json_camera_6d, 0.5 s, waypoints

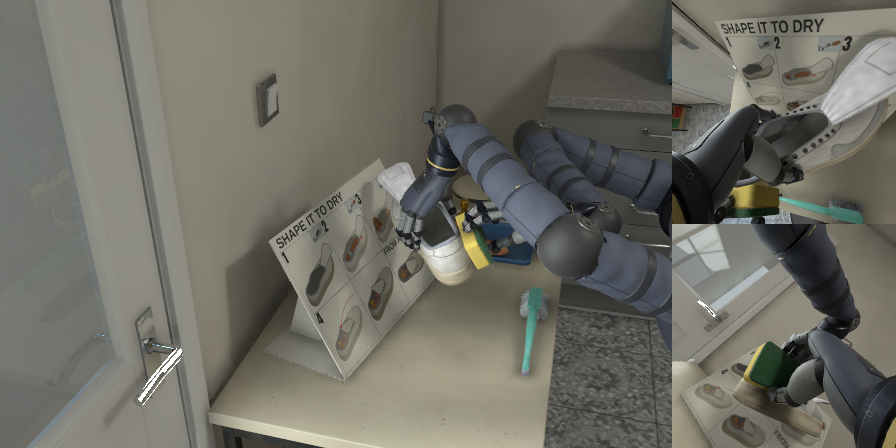R 254 21 1315, -84 41 34, -54 -65 -54, 50, tips 15 12 125, 24 78 126, 7 76 126, -10 41 65, -21 40 58. L 184 5 1401, 38 69 61, 88 -47 -2, 78, tips 17 -3 125, 21 -99 126, 4 -94 126, -13 -94 122, -27 -94 107. Camera 905, -4 -88 -47
{"right": {"position": [0.254, 0.021, 1.315], "rotation": [0.001, 0.641, -0.768, -0.539, -0.646, -0.540], "gripper": 0.050, "thumb": [0.015, 0.012, 0.125], "index": [0.024, 0.078, 0.126], "middle": [0.007, 0.076, 0.126], "ring": [-0.010, 0.041, 0.065], "little": [-0.021, 0.040, 0.058]}, "left": {"position": [0.184, 0.005, 1.401], "rotation": [-0.276, -0.548, 0.790, 0.883, -0.470, -0.017], "gripper": 0.078, "thumb": [0.017, -0.003, 0.125], "index": [0.021, -0.099, 0.126], "middle": [0.004, -0.094, 0.126], "ring": [-0.013, -0.094, 0.122], "little": [-0.027, -0.094, 0.107]}}

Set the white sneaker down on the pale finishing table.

{"right": {"position": [0.302, -0.049, 1.320], "rotation": [0.004, 0.644, -0.765, -0.537, -0.644, -0.545], "gripper": 0.034, "thumb": [0.015, 0.017, 0.125], "index": [0.024, 0.075, 0.125], "middle": [0.006, 0.073, 0.125], "ring": [-0.010, 0.041, 0.064], "little": [-0.021, 0.040, 0.058]}, "left": {"position": [0.184, 0.004, 1.398], "rotation": [-0.278, -0.547, 0.789, 0.882, -0.471, -0.015], "gripper": 0.064, "thumb": [0.017, -0.043, 0.118], "index": [0.020, -0.088, 0.128], "middle": [0.005, -0.079, 0.125], "ring": [-0.013, -0.089, 0.123], "little": [-0.028, -0.095, 0.107]}}
